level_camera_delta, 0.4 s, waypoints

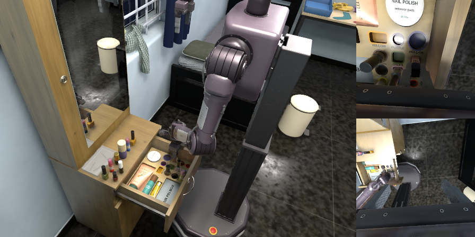R 60 489 1174, 0 100 0, 41 0 91, 110. L 74 1097 879, 1 100 0, 40 0 92, 16. Base. Camera 1730, 6 68 73, 100 -8 0

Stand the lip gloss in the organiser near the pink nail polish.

R500500500500500500500 L500500500500500500512 B500500500
